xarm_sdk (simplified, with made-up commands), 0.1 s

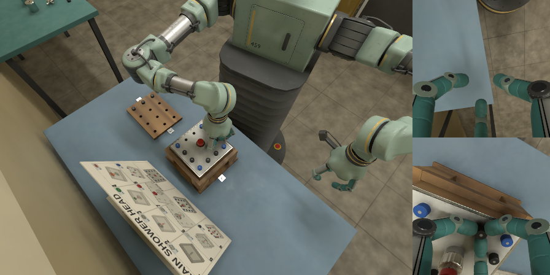R 405 -16 101, 0 1 -100, 35 93 0, 12, tips 0 -14 132, 12 7 132, -13 7 132. L 370 345 169, 0 0 -100, -100 -7 0, 39, tips 0 27 146, 24 -14 147, -24 -14 147. Base. Camera 744 160 818, -40 -26 -88, -52 85 -1
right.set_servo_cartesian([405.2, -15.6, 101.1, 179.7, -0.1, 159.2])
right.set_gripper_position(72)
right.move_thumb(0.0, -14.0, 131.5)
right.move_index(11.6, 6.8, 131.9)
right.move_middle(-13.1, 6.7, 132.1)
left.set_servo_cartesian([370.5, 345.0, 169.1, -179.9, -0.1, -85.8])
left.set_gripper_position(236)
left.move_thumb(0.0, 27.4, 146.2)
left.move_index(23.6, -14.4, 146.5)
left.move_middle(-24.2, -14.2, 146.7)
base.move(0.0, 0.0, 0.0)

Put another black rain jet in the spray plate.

right.set_servo_cartesian([404.8, -16.0, 101.1, 179.7, -0.1, 159.2])
right.set_gripper_position(96)
right.move_thumb(0.0, -16.5, 131.5)
right.move_index(14.1, 7.8, 131.9)
right.move_middle(-15.7, 7.7, 132.1)
left.set_servo_cartesian([370.4, 344.9, 169.3, -179.9, -0.1, -85.8])
left.set_gripper_position(238)
left.move_index(23.7, -14.4, 146.6)
left.move_middle(-24.3, -14.7, 146.6)
base.move(0.0, -0.1, 0.0)
